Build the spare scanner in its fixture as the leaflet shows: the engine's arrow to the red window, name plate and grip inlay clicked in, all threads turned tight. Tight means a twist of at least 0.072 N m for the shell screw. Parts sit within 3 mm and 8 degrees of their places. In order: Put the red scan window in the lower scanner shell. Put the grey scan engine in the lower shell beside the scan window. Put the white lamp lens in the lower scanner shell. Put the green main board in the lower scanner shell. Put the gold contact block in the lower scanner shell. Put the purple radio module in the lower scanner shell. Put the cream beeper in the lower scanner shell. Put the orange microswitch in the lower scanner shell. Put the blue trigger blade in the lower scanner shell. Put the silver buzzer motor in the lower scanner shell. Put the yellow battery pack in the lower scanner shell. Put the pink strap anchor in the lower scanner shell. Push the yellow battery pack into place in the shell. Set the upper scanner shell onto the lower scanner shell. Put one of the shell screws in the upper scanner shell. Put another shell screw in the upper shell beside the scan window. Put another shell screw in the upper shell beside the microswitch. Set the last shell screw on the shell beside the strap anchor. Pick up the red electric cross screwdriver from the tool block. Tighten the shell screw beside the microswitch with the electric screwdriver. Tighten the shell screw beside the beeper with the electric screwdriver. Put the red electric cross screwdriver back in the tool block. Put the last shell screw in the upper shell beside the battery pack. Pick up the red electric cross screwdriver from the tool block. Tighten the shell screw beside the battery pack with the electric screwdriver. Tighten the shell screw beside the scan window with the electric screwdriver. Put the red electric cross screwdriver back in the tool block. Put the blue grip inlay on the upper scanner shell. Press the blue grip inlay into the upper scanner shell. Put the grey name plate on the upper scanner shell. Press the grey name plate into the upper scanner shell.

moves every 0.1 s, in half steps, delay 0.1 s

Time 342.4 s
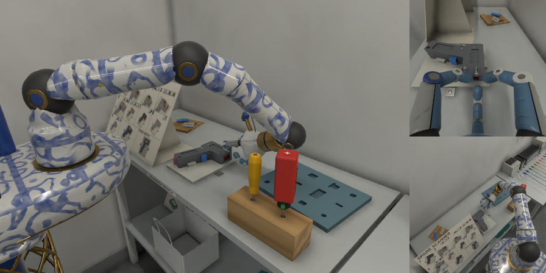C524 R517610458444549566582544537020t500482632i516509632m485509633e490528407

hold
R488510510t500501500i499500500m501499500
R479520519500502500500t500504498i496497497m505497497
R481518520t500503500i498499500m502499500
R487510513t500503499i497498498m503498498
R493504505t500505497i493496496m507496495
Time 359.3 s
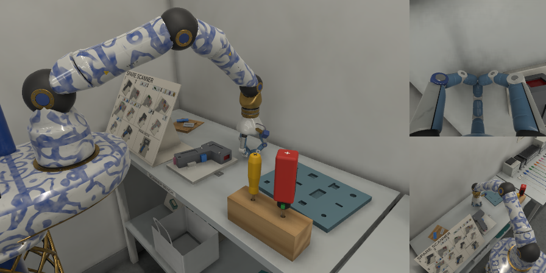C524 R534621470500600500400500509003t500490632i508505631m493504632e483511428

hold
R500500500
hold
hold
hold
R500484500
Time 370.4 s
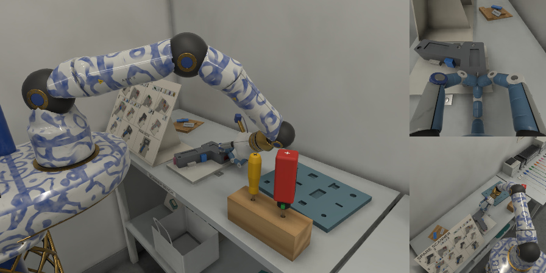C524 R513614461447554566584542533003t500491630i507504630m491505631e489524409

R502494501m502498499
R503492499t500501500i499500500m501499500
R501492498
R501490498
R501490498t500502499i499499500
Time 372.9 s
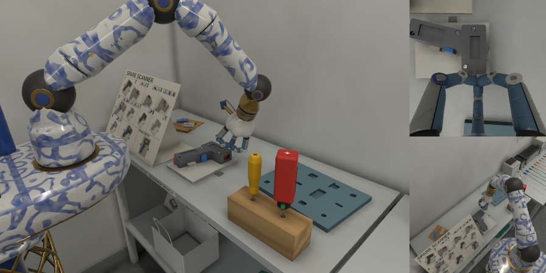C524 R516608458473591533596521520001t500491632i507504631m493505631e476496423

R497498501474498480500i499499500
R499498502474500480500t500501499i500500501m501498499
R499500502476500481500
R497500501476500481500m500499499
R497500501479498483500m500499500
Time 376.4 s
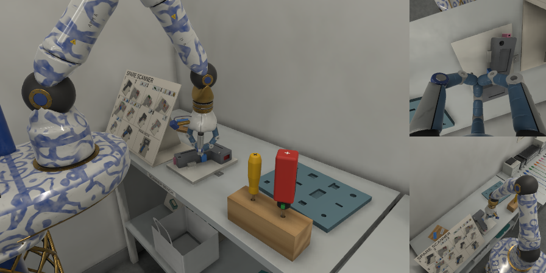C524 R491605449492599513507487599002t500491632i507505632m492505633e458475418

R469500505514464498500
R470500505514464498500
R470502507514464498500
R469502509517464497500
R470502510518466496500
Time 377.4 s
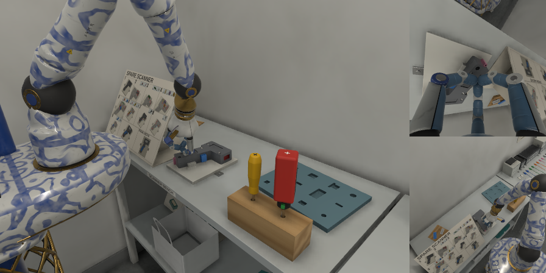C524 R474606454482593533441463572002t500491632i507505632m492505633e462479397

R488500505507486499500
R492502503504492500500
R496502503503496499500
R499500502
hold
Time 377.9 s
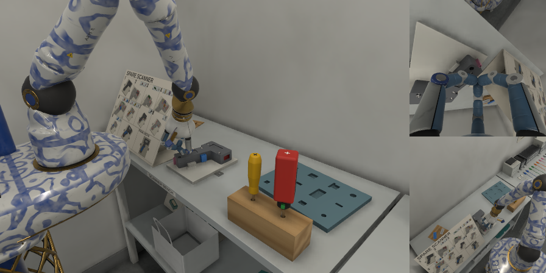C524 R472606456480592535435461565002t500491632i507505632m492505633e463480395

hold
hold
R498502499503500504500
R496506498504500506500
R499508497504500504500
R499506497504500504500
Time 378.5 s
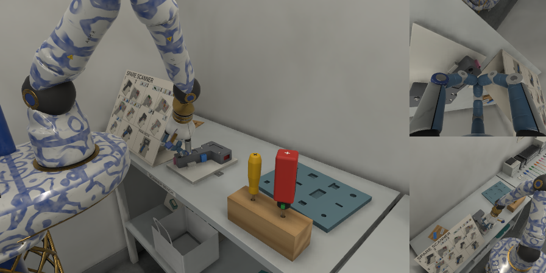C524 R471607455478590537436458565002t500491632i507505632m492505633e464482393

R501504498504500506500
R501504498504500506500
hold
R500500500
hold
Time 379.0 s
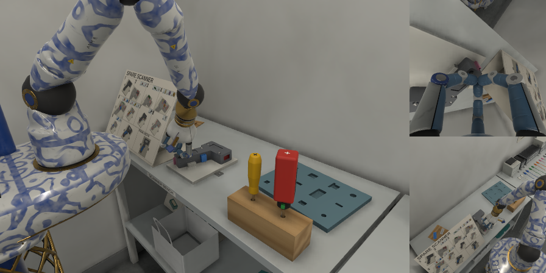C524 R471608455474588539438454563002t500491632i507505632m492505633e466485390

hold
hold
R500502500
R500504500
R500504500
R500504500
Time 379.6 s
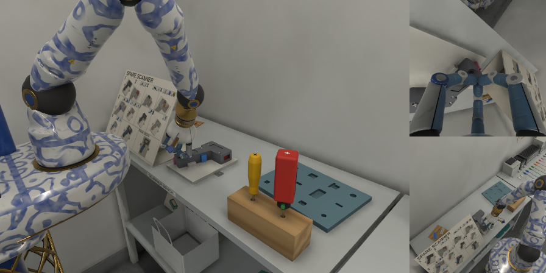C524 R471609455474588539438454563002t500491632i507505632m492505633e466486390

hold
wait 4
R500500500
R500502500
R500504500
R500504500
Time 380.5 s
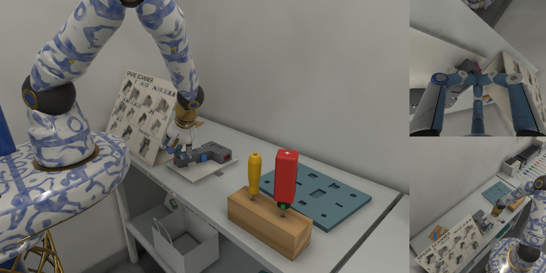C524 R471609455474588539438454563002t500491632i507505632m492505633e467486390

hold
hold
R500500500
hold
hold
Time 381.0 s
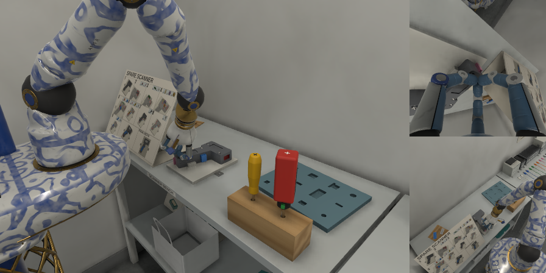C524 R471610455474588539438454563002t500491632i507505632m492505633e467487390

hold
hold
hold
hold
R500502500
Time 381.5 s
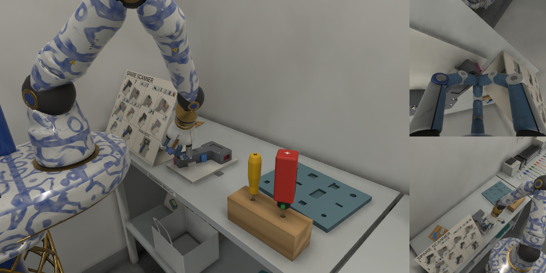C524 R471610455474588539438454563002t500491632i507505632m492505633e467487390

hold
R500502500
hold
R500502500i500499500
hold
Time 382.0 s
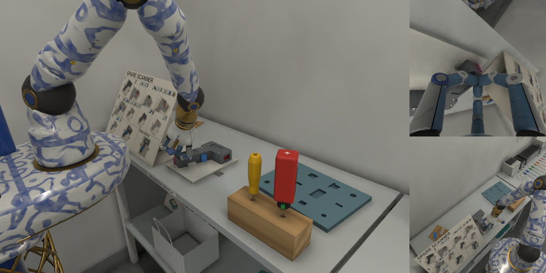C524 R471610455474588539438454563002t500491632i507505632m492505633e468487390

Rt500499500i501500500
Rm500499500
hold
hold
hold
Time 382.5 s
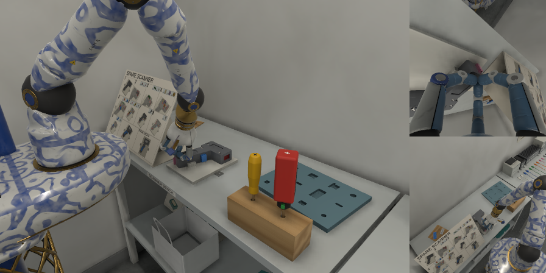C524 R471611455474588539438454564004t500491632i508505632m492506633e468487390

hold
hold
hold
hold
hold
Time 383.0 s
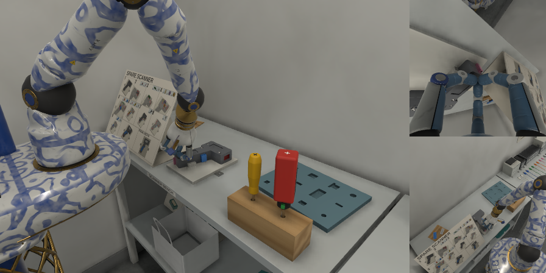C524 R471610455474588539438454563004t500491632i508505632m492505633e468487390

hold
R500498500
R501494498
R500492500
R500494500
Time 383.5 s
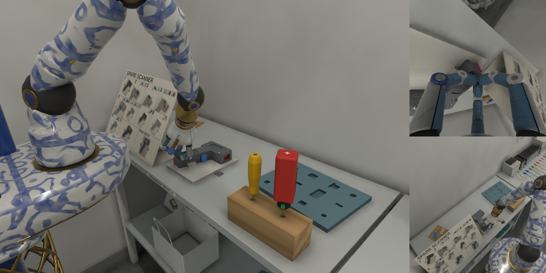C524 R471610455474588539438454563003t500490632i508505632m492505633e467487390

R500496500
hold
hold
hold
hold
hold
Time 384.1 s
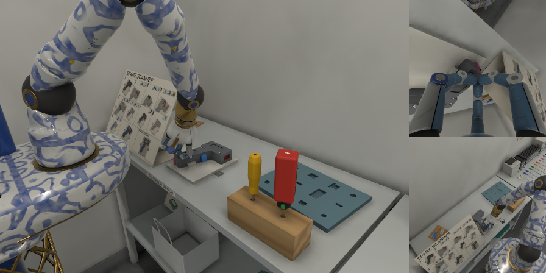C524 R471609455474588539438454563003t500490632i508505632m492505633e467486390

hold
hold
hold
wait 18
R500498500505500503500
R503498499511500505500
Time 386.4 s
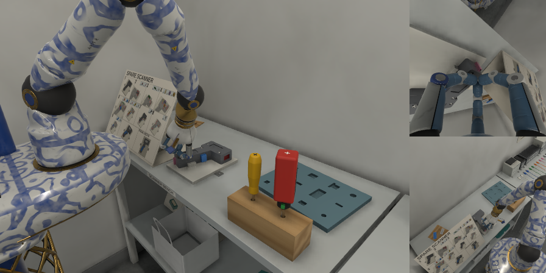C524 R471609455474588541438452563003t500490632i508505632m492505633e467487389

R504498497513500509500
R501498498513498509500e508526466
R501500498514498507500
R503500499513500506500
hold
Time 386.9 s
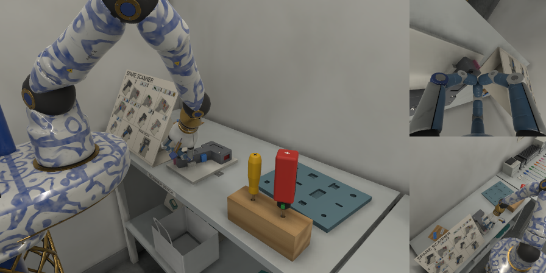C524 R472609455467580551442441556003t500490632i508505632m492505633e469494379

hold
hold
R500500500502500501500
hold
hold
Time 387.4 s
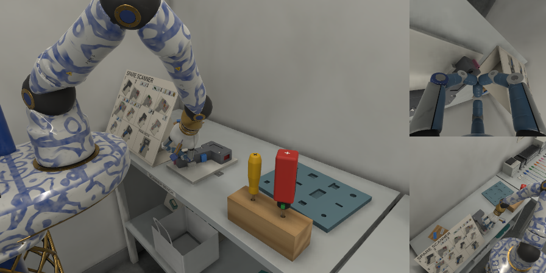C524 R472609455467579552442440555003t500490632i508505632m492505633e469495378

R500500500
R500502500
R500504500
hold
hold
hold
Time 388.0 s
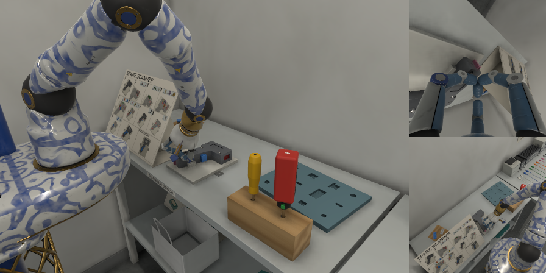C524 R472609455467579552442440555003t500490632i508505632m492505633e470496378

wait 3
R498502499
R498504499
hold
R500504500
hold
R500504500
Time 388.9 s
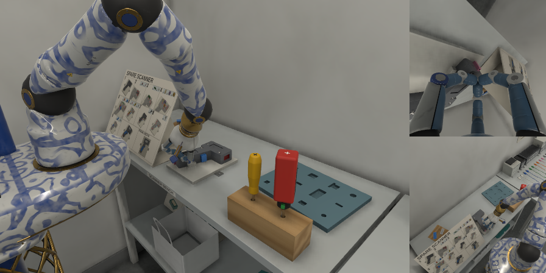C524 R471610455467579552442439555003t500490632i508505632m492505633e470497378

hold
hold
hold
hold
hold
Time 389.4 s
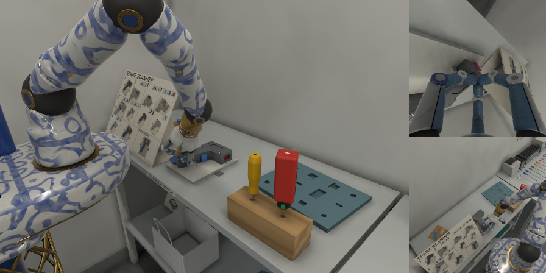C524 R471611455467579552442440555004t500490632i508505632m492506633e470497378

hold
hold
hold
hold
hold
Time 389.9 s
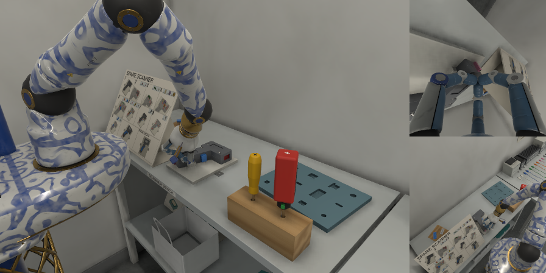C524 R471611455467579552442440555004t500490632i508505632m492506633e470497378

hold
hold
R500502500
R500504500
R502504501
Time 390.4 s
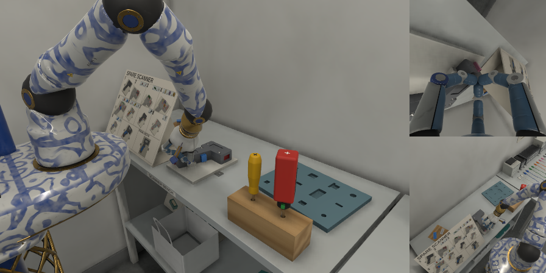C524 R471611455467579552442440555004t500490632i508505632m492506633e470497378

hold
R500502500m500497499
Rm501496499
Rm501499499
hold
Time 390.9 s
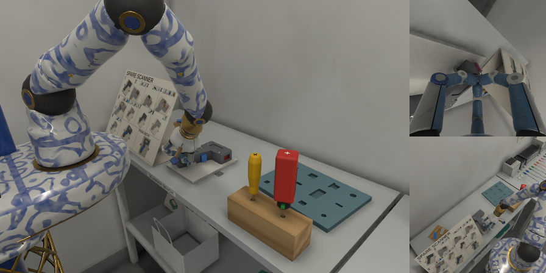C524 R471611455467579552442440555003t500490632i508505632m492504632e471497378

Rm500501500
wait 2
R500496500
R500490500
R500486500
R500484500
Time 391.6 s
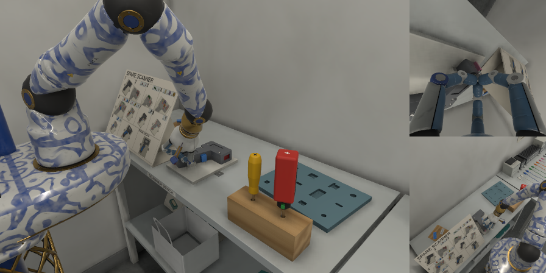C524 R471610455467579552442440555003t500490632i508505632m492504632e470497378

R500480500
R498478499
R498478499
R500482500
R500490500
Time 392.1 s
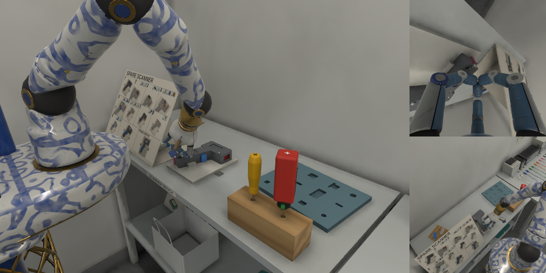C524 R471605455467579552442440555003t500490632i508505632m492505632e467493378

hold
hold
hold
hold
B496501500
B484501500
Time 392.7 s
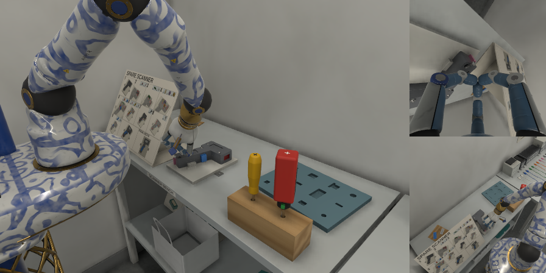C524 R471604455467579552443440555003t500490632i508505632m492505632e466492378

B470500500
B464499500
B470500500
B484500500
hold
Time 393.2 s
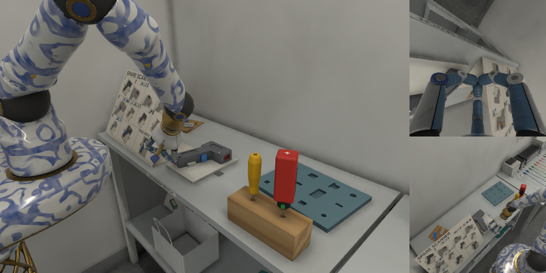C524 R459604445467579552442440555003t500490632i508505632m492505632e455492368

hold
hold
hold
hold
R503500499497506501500t500498500i502501500m498501500
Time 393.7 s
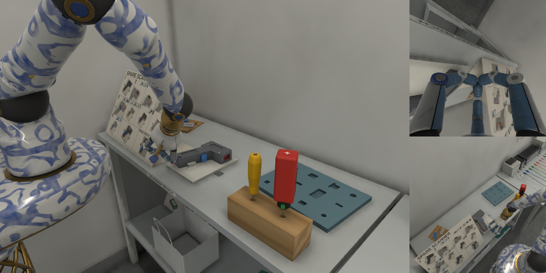C524 R460604445467579552442440555003t500490632i508505632m492505632e455492368

R504500497494512504500t500492500i507504500m493504500
R506498496487522509500
R510498494480534513500
R513498491471548517500
R516498490466558519500m499501500
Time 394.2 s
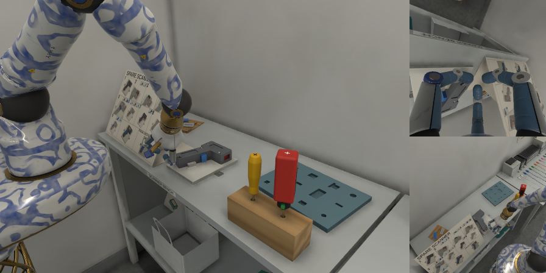C524 R462604444472583549461444573018t500483632i515509632m485508632e453488372

R518498491465560521500
R515498492464562522500
R514498494465562521500
R516498495466564519500
R515500496467566517500
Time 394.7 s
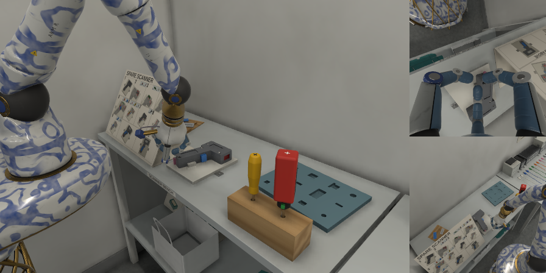C524 R467603441479592534521470593019t500482632i515509632m485509632e448477390

R512500499471566514500
R509500500472568511500
R509500500473568509500
R508500502473572509500
R504500504477572506500
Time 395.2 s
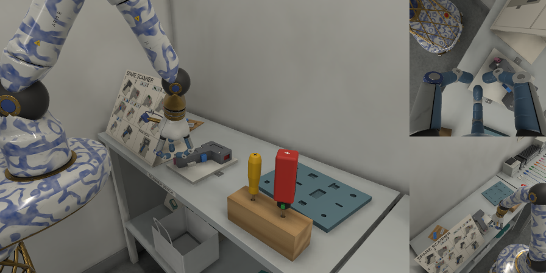C524 R470603440486597520577498564019t500482632i515509632m485509632e443473407

R504500504479572503500
R504500504479574501500
R504500506483574498500
R504500506484574496500
R502500505487576496500
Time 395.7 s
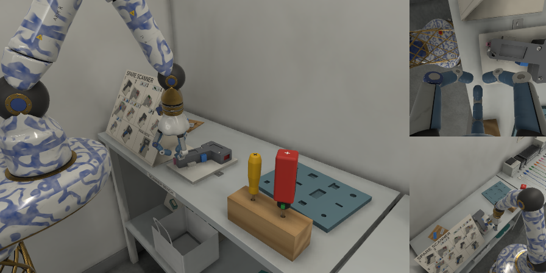C524 R472603441495599509600505499019t500482632i515509632m485509632e437471421

R503500508489574495500
R500500509490572493500
R499502511494574490500
R496504512498576490500
R496504513503576490500
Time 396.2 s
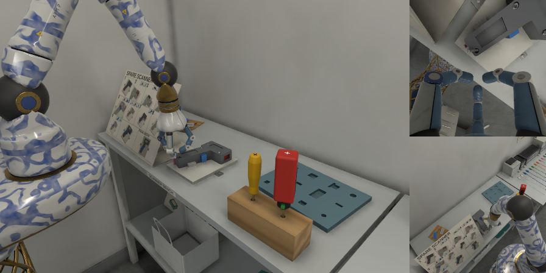C524 R472604444505600502575497434019t500482632i515509632m485509632e429471433

R494506517505574489500
R491508518508572488500
R490508520513572488500
R489508521515574487500
R487510522515572487500
